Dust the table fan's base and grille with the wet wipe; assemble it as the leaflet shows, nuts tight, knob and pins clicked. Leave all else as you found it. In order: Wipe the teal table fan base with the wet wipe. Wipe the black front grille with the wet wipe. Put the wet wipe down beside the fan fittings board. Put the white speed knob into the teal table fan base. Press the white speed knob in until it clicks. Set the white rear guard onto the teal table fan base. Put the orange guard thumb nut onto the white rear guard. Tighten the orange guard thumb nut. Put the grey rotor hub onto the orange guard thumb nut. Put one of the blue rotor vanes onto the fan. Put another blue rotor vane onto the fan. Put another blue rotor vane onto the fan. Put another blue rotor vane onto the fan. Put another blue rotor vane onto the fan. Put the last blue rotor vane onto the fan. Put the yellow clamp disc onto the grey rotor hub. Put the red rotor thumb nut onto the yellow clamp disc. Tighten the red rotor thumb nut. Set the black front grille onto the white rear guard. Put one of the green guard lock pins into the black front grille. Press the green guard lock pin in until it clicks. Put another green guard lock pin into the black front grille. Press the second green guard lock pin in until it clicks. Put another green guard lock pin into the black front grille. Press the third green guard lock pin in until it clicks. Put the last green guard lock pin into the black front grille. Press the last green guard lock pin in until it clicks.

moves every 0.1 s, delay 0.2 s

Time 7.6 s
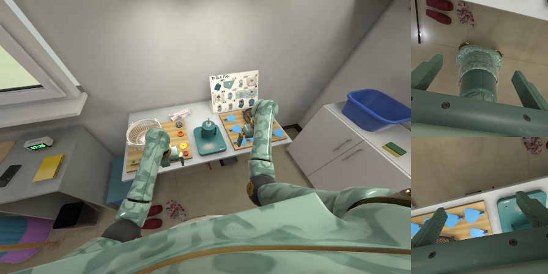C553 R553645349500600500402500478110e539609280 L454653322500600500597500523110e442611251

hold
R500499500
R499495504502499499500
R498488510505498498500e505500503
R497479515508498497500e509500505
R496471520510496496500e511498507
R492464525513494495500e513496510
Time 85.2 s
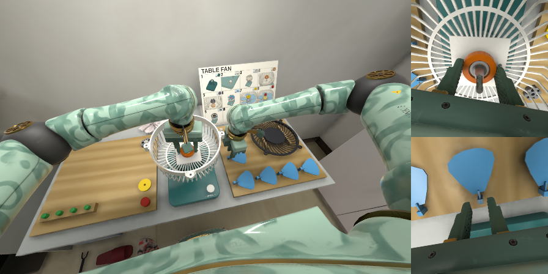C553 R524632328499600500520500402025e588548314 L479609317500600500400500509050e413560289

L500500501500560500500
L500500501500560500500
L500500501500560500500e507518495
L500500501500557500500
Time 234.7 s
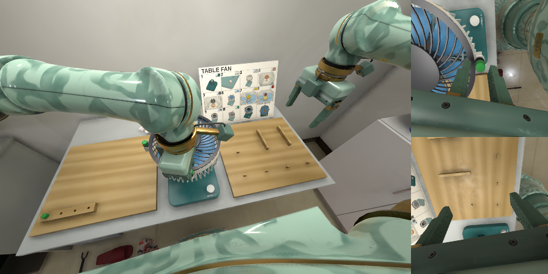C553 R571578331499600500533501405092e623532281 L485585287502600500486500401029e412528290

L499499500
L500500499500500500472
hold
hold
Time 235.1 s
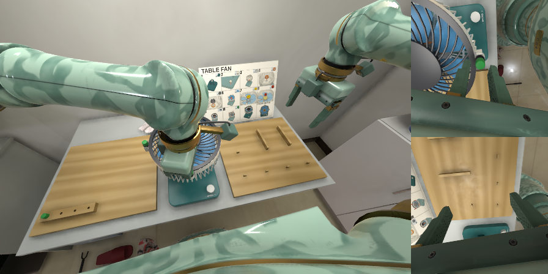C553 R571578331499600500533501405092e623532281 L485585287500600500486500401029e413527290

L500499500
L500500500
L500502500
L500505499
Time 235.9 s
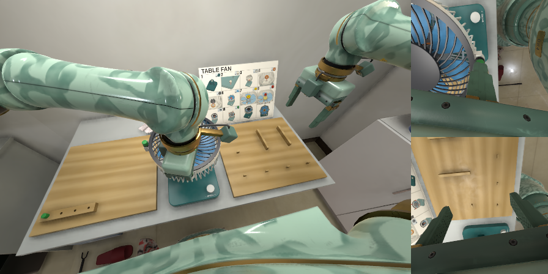C553 R571578331499600501532501405092e623532282 L485587287500600500486500401000e413528291

L500514499
L500515500
hold
hold
L500507500
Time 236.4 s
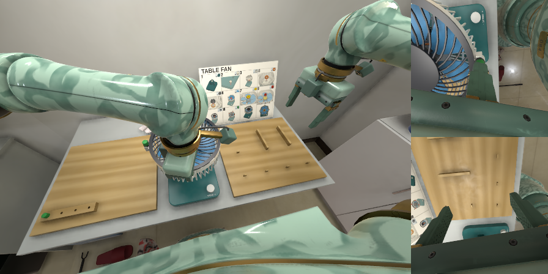C553 R571578331499600501533501405092e623533282 L485588287501600501486501401000e413529291

L499498500e499501500
L495489499e496497498
L488483498500502500530e487490494
L469486495500505499500e469495486
L451493492499507499500
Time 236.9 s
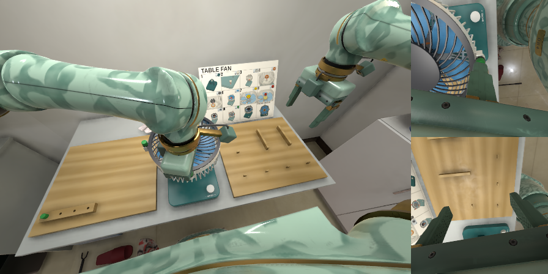C553 R571578331499600500533501405092e623532281 L484585286500600500486500401000e412528290

L440499491498509499500
L438502491499509499500
L438507490499509499500
L439511490499510499500
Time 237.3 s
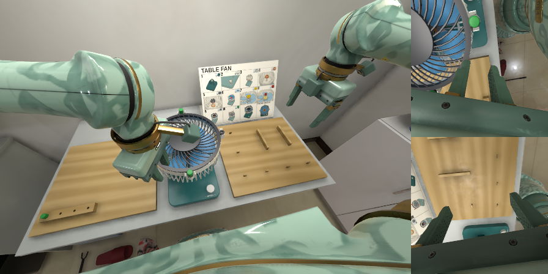C553 R571578331499600500533501405092e623532281 L463582284502600499475499403030e387530276

L440517491498510499500
L441522491498509499500
L443526491499509500500
L443529491500510500500
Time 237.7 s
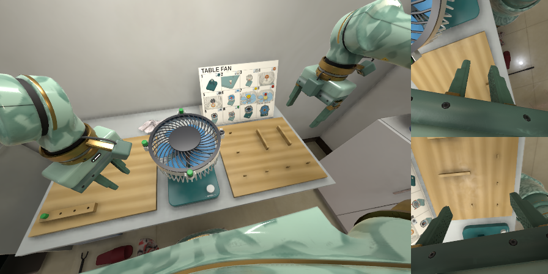C553 R571578331499600500533501405092e623532281 L437587280505600496462499408030e366540251

L444531491500510499500
L443531491499509499500
L443530492499509499500
L444530492499509499500
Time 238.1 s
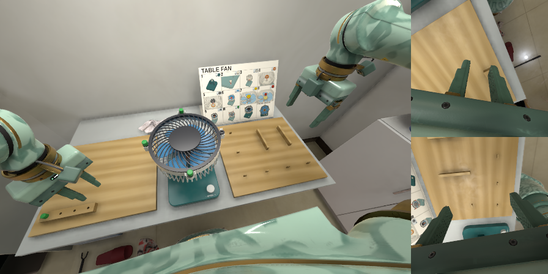C553 R571578331499600500533501405092e623532281 L416598277506600495450499413030e360545230

L443531491500509499500
L444530491500509499500
L443530491500510499500
L444530492499510499500
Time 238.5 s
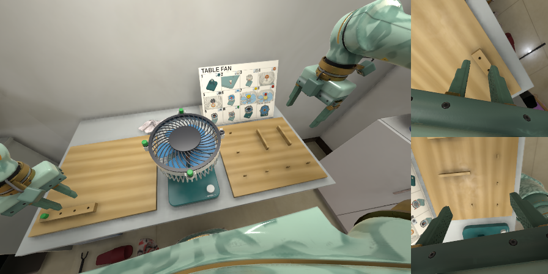C553 R571578331499600500533501405092e623532281 L392611273508599493439499421030e359544212

L446530492499509499500
L450527493500508499500
L463520495500506500500
L477513497500504500500
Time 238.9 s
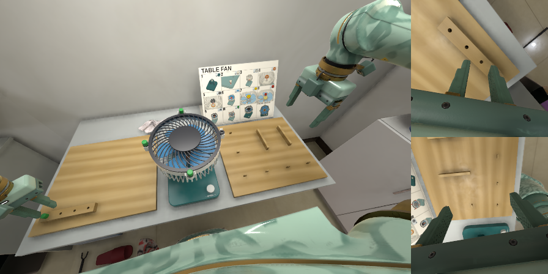C553 R571578331499600500533501405092e623532281 L368624270509599490428500430030e359543208

L489506499
hold
hold
hold
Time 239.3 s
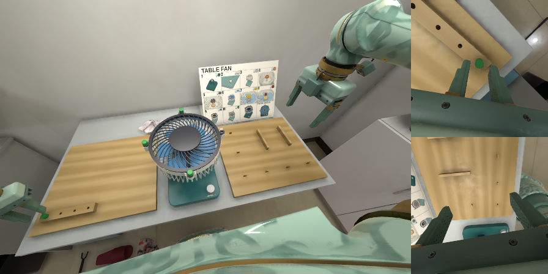C553 R571578331499600500533501405092e623532281 L357631268509599490424500435030e359545209

hold
L500508500
L500516500
L500517499
L500514499
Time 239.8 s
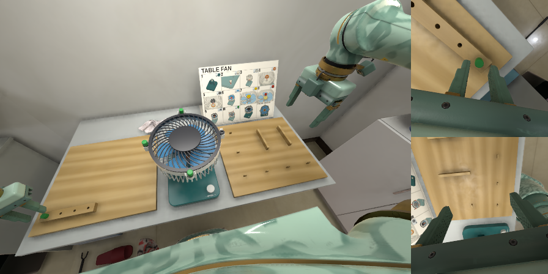C553 R571578331499600500533501405092e623532281 L357632268509599490424500435030e359545209

L500508500501500500500
L500502500501500500480
L500500500
hold
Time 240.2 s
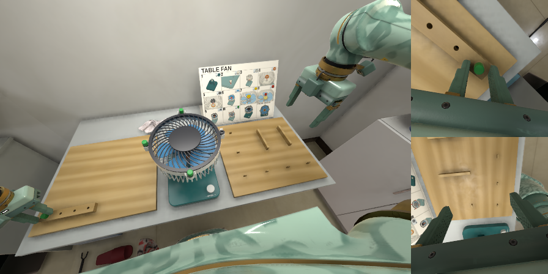C553 R571578331499600500533501405092e623532281 L357638268509599490424500435030e359547211

hold
hold
L501497500
L501494500
L500488499
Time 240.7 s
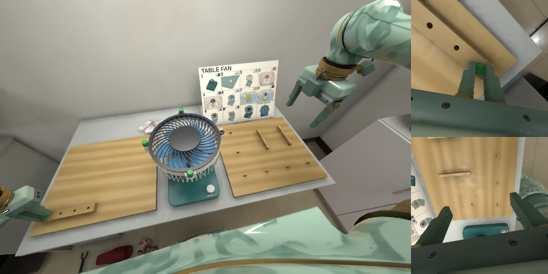C553 R571578331499600500533501405092e623532281 L357638268509599490424501435015e359547211

L501483500
L507478502
L516474506500501500500
L530469511
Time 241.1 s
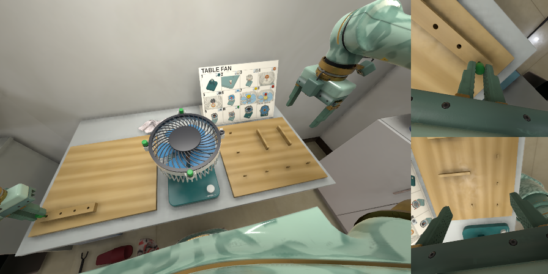C553 R571578331499600500533501405092e623532281 L358631269509599491424501435015e359545209

L543465515499501500500
L550463517499502499500
L550463518
L550463518500502499500e499501524
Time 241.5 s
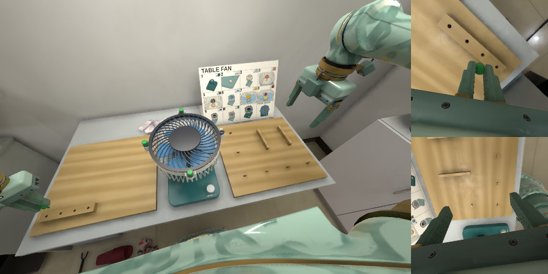C553 R571578331499600500533501405092e623532281 L372618274508599490423500436015e359544209

L551462518
L551462518500502500500
L551463518
L550463518499501499500
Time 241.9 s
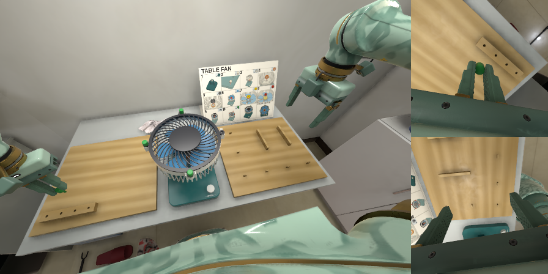C553 R571578331499600500533501405092e623532282 L396601282508599490421500438015e359545223

L551463518499502499500
L552467518
L553472519500501499500
L555479519500502499500
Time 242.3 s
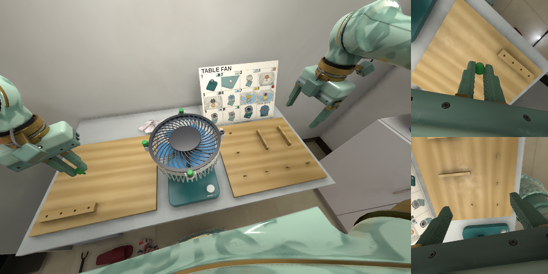C553 R571578331500600500533501405092e623532281 L415587289508599490420500440015e362543238

L556485520
L558492521500501499500
L560496521500501499500
L561499522501502499500
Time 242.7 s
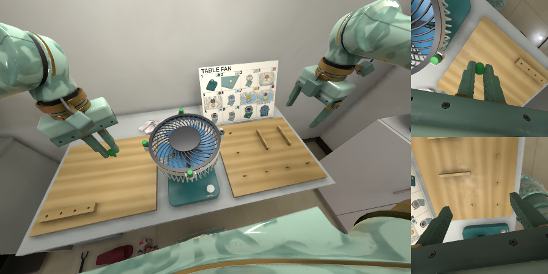C553 R571578331500600500533501405092e623532281 L438579297508599489419500442015e372537261

L562500522
L561500522501501499500
L561500522501501499500
L561501522501502499500
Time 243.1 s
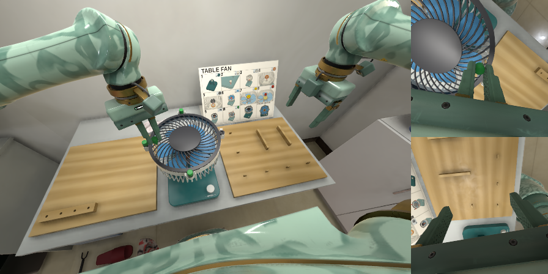C553 R571578331500600500533501405092e623532281 L468578308507599488417500444015e398534285

L561501522
L561501523501501499500
L559502522501501499500
L549509518501501499500
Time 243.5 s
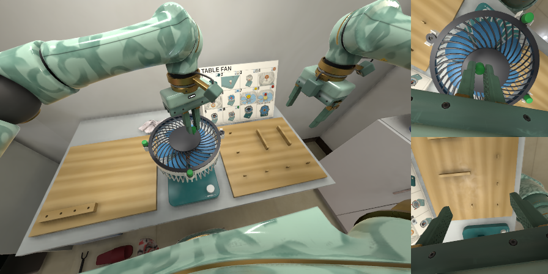C553 R571578331500600500533501405092e623532281 L490578316507599488416499446015e417533292

L536516514501501499500
L518512508
L505505503
hold
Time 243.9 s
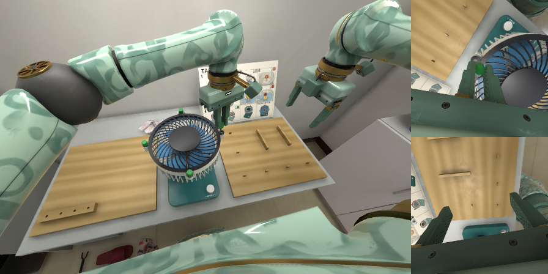C553 R571578331499600500533501405092e623532281 L510582323507599488415499447015e442536295

hold
L499501501
L499503501
L499505500501500500500
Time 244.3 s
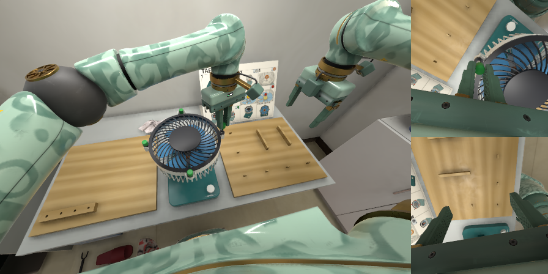C553 R571578331499600500533501405092e623532281 L510583323508599488415500447015e442536295

L500507500502500501500
L500507500
L500506499
L499506499
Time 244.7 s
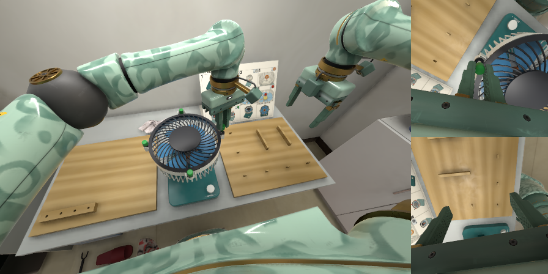C553 R571578331499600500533501405092e623532281 L510585323507599490415500447015e442538295

L499506500
L500506500
L500506500
L499504500
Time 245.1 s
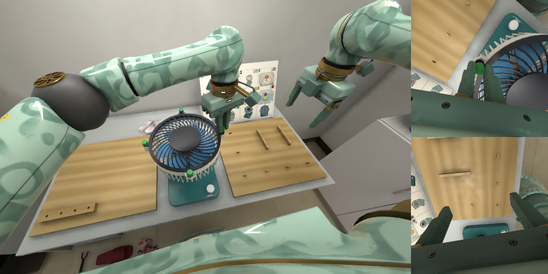C553 R571578331499600501533501405092e623532282 L510587323507599490415501447015e442539295

hold
hold
L499503500500500500514
hold
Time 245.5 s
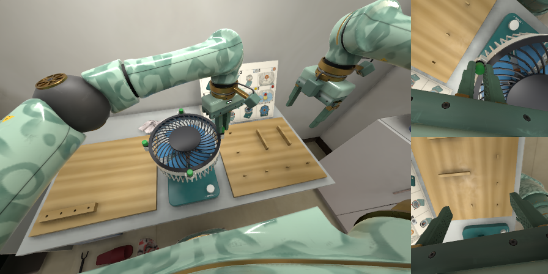C553 R571578331499600500533501405092e623532281 L510588323507599490415501447015e442540295

hold
L500500500
L500495499502500502500
L500489499507500504500
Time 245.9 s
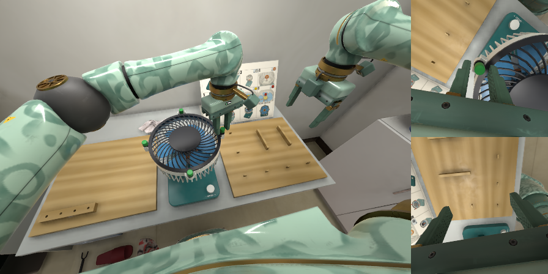C553 R571578331499600500533501405092e623532281 L510589323507599490415501447029e442540295

L500488500508500505500
L500491500506500504500
L500494500504500502500
hold
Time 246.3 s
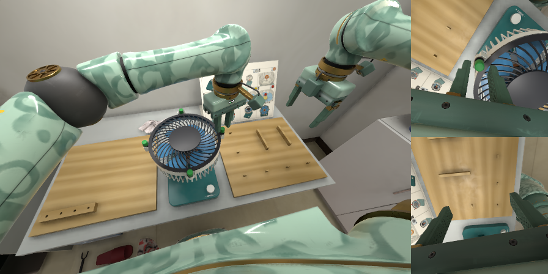C553 R571578331499600500533501405092e623532281 L510585323502600498415500447029e442536295

L499499500500500500500
L499500499500500500472
L500500499
hold
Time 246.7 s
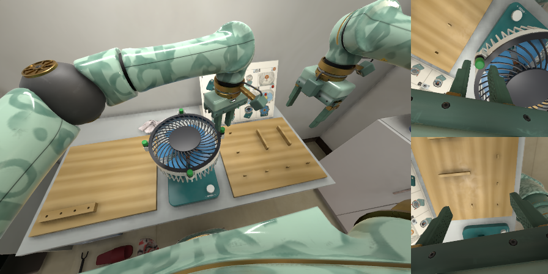C553 R571578331499600500533501405092e623532281 L509584323501600500415501447027e443535295

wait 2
L500501499
L500504499
L500507500
L500510500
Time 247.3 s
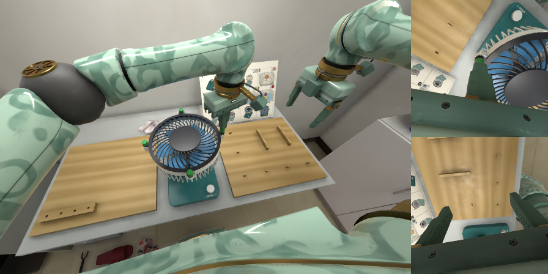C553 R571578331499600500533501405092e623532281 L510585323501600501415501447000e443535295

L499513500
L499517500
L500517500
L500516500
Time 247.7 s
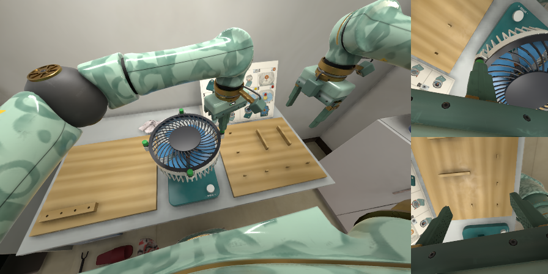C553 R571578331499600501532501405092e623532282 L510587324501600501415501447000e442537296

hold
hold
L499508500
L499500500
L497491499
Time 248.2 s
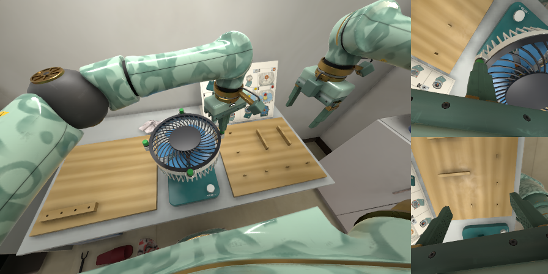C553 R571578331499600501533501405092e623532282 L510587324501600501415501447000e443537296

L492481497
L477478492
L462480488500500500540
L450482485499500500540
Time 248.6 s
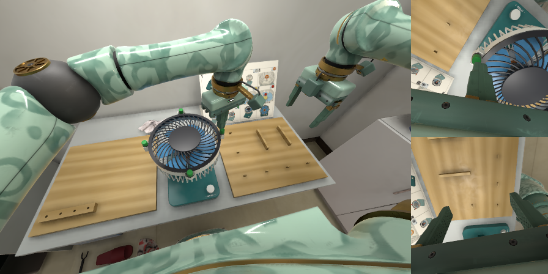C553 R571578331499600501533501405092e623532281 L505581322501600501415501447000e437532295

L445483484499500500540e446492491
L443483483499500500536
L443484482
L443485482
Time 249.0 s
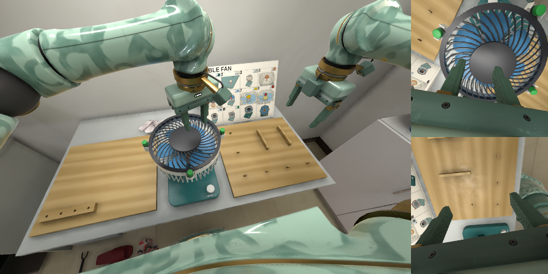C553 R571578331499600500533501405092e623532281 L486575316501600501415502447059e420529293

L443488482
L442494482
L441502481
L441508482
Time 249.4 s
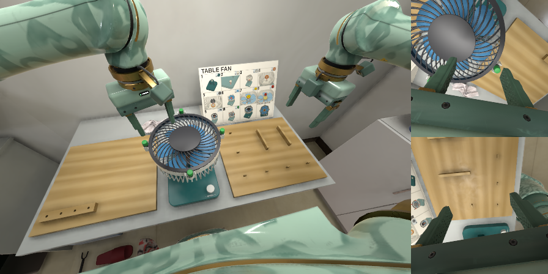C553 R571578331499600500533501405092e623532281 L462569309501600501415502447070e397526283

L441512482
L442513482
L443512482
L445512483
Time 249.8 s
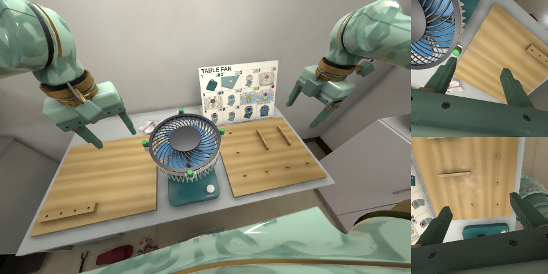C553 R571578331499600500533501405092e623532281 L434574301501600501415502447070e373532262

L449512484
L462509488
L476505492
L489502497
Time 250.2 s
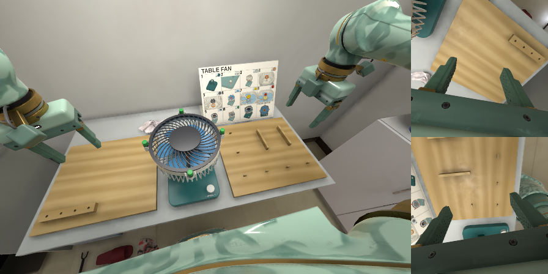C553 R571578331499600500533501405092e623532281 L413578294501600501415501447070e363537243

L496500499500500501500
hold
hold
hold
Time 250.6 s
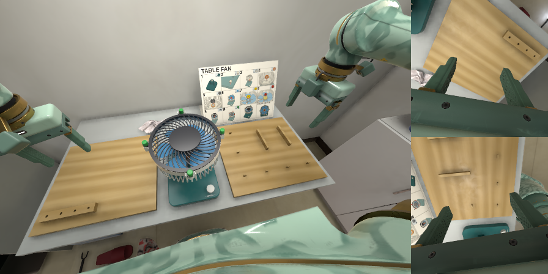C553 R571578331499600500533501405092e623532281 L410579293500600501415501447070e362537240

hold
hold
hold
hold
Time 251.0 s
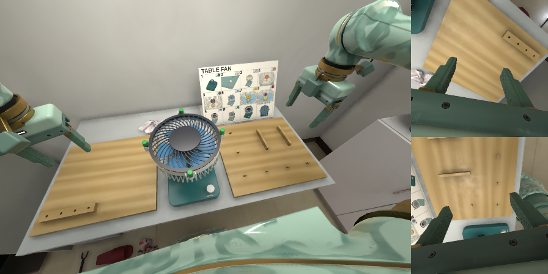C553 R571578331499600500533501405092e623532281 L410579293500600501415501447070e362537240

hold
hold
hold
hold
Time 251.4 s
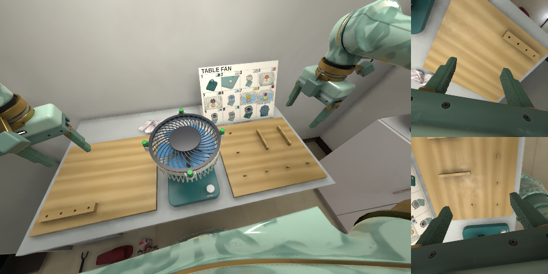C553 R571578331499600500533501405092e623532281 L410579293500600501415501447070e362537240

done
